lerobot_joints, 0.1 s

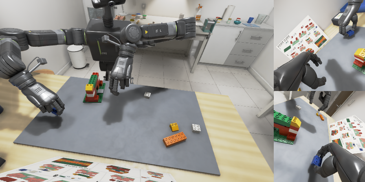R joints 118 41 -100 78 121 -61 -36, 611 -159 72, 0 0 -100, 39 92 0, 27, tips 15 26 124, 24 67 125, 6 68 125, -10 43 56, -22 42 51. L joints 138 39 -105 106 89 -66 53, 545 109 154, 0 0 -100, -96 28 0, 44, tips 15 -17 124, 24 -76 125, 6 -76 125, -10 -40 66, -21 -39 59. Torso joints 145. Base. Camera 965 172 525, -74 3 -68, -1 100 5
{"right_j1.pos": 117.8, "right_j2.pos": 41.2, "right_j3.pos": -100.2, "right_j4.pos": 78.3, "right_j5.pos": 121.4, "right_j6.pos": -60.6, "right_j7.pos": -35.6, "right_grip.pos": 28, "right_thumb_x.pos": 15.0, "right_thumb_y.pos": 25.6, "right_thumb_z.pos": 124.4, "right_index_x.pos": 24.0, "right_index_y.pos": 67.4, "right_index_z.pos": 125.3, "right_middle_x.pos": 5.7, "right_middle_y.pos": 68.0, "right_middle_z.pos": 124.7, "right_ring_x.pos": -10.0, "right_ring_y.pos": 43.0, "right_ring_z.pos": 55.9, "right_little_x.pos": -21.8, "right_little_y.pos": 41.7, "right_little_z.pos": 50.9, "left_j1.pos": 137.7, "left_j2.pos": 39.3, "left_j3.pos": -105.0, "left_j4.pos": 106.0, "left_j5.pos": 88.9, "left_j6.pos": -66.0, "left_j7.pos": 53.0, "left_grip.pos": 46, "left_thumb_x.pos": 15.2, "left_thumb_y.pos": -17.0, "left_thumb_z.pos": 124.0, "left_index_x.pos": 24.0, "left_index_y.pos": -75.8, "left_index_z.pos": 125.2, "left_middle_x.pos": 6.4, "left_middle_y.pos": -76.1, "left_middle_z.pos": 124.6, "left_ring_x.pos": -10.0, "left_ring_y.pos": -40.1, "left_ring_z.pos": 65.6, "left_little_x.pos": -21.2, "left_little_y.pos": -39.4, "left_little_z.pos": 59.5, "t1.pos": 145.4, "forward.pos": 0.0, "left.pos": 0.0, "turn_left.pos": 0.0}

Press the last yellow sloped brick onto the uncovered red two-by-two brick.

{"right_j1.pos": 117.8, "right_j2.pos": 41.2, "right_j3.pos": -100.2, "right_j4.pos": 78.3, "right_j5.pos": 121.4, "right_j6.pos": -60.6, "right_j7.pos": -35.6, "right_grip.pos": 13, "right_thumb_x.pos": 16.0, "right_thumb_y.pos": 37.7, "right_thumb_z.pos": 121.4, "right_index_x.pos": 23.1, "right_index_y.pos": 60.6, "right_index_z.pos": 123.7, "right_middle_x.pos": 6.1, "right_middle_y.pos": 62.3, "right_middle_z.pos": 123.1, "right_ring_x.pos": -10.0, "right_ring_y.pos": 43.1, "right_ring_z.pos": 55.5, "right_little_x.pos": -21.1, "right_little_y.pos": 40.9, "right_little_z.pos": 51.2, "left_j1.pos": 139.2, "left_j2.pos": 39.4, "left_j3.pos": -108.5, "left_j4.pos": 106.1, "left_j5.pos": 84.2, "left_j6.pos": -71.6, "left_j7.pos": 67.1, "left_grip.pos": 46, "left_thumb_x.pos": 14.9, "left_thumb_y.pos": -16.7, "left_thumb_z.pos": 124.0, "left_index_x.pos": 24.0, "left_index_y.pos": -75.6, "left_index_z.pos": 125.3, "left_middle_x.pos": 6.5, "left_middle_y.pos": -76.1, "left_middle_z.pos": 124.5, "left_ring_x.pos": -10.1, "left_ring_y.pos": -40.2, "left_ring_z.pos": 65.6, "left_little_x.pos": -20.8, "left_little_y.pos": -39.4, "left_little_z.pos": 59.5, "t1.pos": 145.3, "forward.pos": 0.0, "left.pos": 0.0, "turn_left.pos": 0.0}
